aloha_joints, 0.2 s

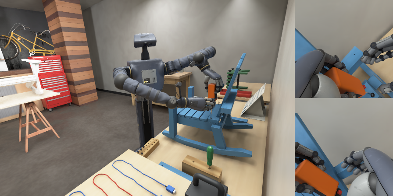R joints 90 11 -116 73 61 22 119, 579 190 376, -36 92 -14, 93 36 0, 60, tips 15 10 124, 21 84 126, 4 84 125, -12 85 121, -27 87 109. L joints 122 50 -114 112 72 -78 83, 555 245 412, 0 0 -100, -94 -35 0, 36, tips 16 -21 124, 21 -72 125, 4 -72 125, -13 -72 121, -27 -69 109. Torso joints 720. Base. Camera 1236 -391 664, -91 29 -30, 33 94 -7
[2.131, 0.881, -1.991, 1.954, 1.257, -1.356, 1.445, 0.38, 0.016, -0.021, 0.124, 0.021, -0.072, 0.125, 0.004, -0.072, 0.125, -0.013, -0.072, 0.121, -0.027, -0.069, 0.109, 1.578, 0.185, -2.018, 1.282, 1.064, 0.383, 2.072, 0.62, 0.015, 0.010, 0.124, 0.021, 0.084, 0.126, 0.004, 0.084, 0.125, -0.012, 0.085, 0.121, -0.027, 0.087, 0.109, 0.720, 0.000, 0.000, 0.000]

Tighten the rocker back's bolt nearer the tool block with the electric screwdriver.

[2.129, 0.874, -1.995, 1.955, 1.253, -1.366, 1.451, 0.22, 0.017, -0.051, 0.115, 0.021, -0.055, 0.121, 0.004, -0.062, 0.121, -0.012, -0.068, 0.121, -0.027, -0.069, 0.109, 1.577, 0.187, -2.016, 1.285, 1.065, 0.381, 2.069, 0.62, 0.015, 0.010, 0.124, 0.021, 0.084, 0.125, 0.004, 0.084, 0.125, -0.013, 0.085, 0.121, -0.028, 0.086, 0.109, 0.720, 0.000, 0.000, 0.000]
